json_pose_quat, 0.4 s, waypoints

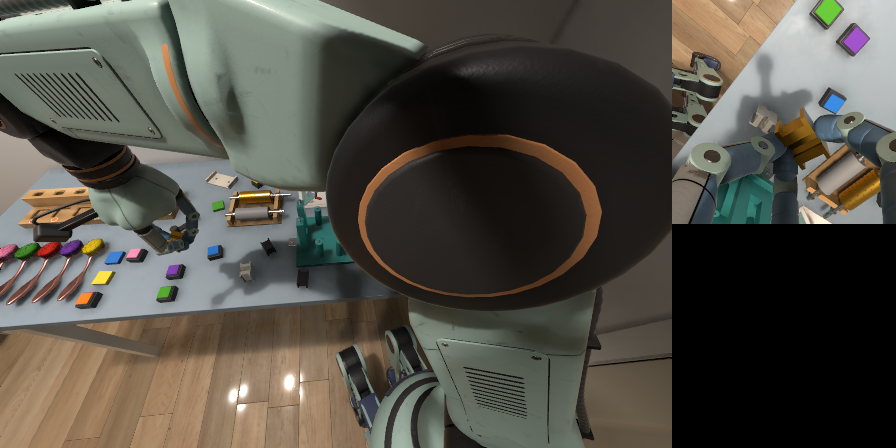R 366 365 179, 0 0 -100, 100 -7 0, 15, tips 0 -7 146, 29 16 146, -5 4 147. Base. Camera 76 185 507, 57 -20 -80, -34 -94 0
{"arm": {"position": [0.366, 0.365, 0.179], "rotation": [0.001, 0.731, 0.683, 0.001], "gripper": 0.015, "thumb": [0.000, -0.007, 0.146], "index": [0.029, 0.016, 0.146], "middle": [-0.005, 0.004, 0.147]}, "base": [0.000, 0.000, 0.000]}

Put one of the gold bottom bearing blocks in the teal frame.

{"arm": {"position": [0.392, 0.207, 0.181], "rotation": [0.005, 0.656, 0.755, -0.004], "gripper": 0.000, "thumb": [0.000, -0.002, 0.144], "index": [0.022, 0.012, 0.144], "middle": [0.004, -0.002, 0.141]}}
